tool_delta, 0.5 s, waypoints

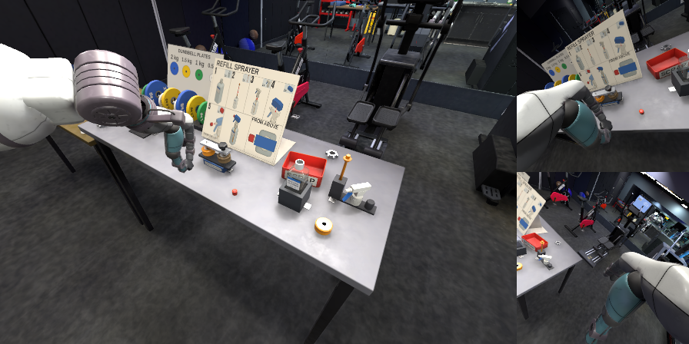R 530 102 123, 0 100 0, 27 0 96, 119, tips 21 -14 152, 30 130 154, 6 130 155. L -184 354 439, 0 100 0, -14 0 -99, 9, tips 21 -37 153, 23 -78 155, 9 -56 78. Base. Head 15 42. Camera 1373, 0 67 74, 100 0 0

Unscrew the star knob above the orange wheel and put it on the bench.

R500500500500500499500t500500500i500500500 L595446550500500503491t503478493i504522492m500500500 B500500500 E500500
